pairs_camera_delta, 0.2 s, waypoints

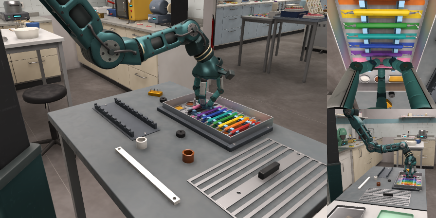R 141 -20 904, 1 91 42, -99 6 -10, 12, tips 0 -12 152, 11 6 152, -15 8 153. Base. Camera 402, -2 -91 -42

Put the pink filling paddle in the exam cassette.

position x=+0 y=+5 z=+2 rotation rx=-0.3 ry=+0.3 rz=-0.6 grip=-12 thumb thumb_x=+0 thumb_y=+2 thumb_z=-1 index index_x=-2 index_y=-1 index_z=-1 middle middle_x=+5 middle_y=-3 middle_z=-2 | base forward=+0 left=+0 turn_left=+0.0
